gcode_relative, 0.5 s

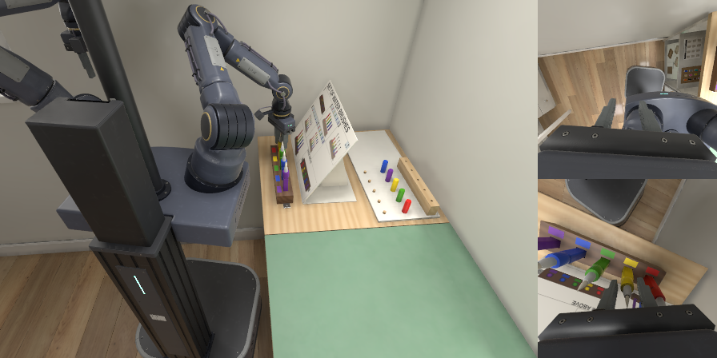R 378 -299 114, 0 0 -100, 76 64 0, 34. L 236 236 422, 0 0 -100, 0 -100 0, 40. Base. Camera -591 -410 806, 73 12 -67, 15 -99 -2

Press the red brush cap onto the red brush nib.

T1 G91 G1 X-0.3 Y0.7 Z35.4
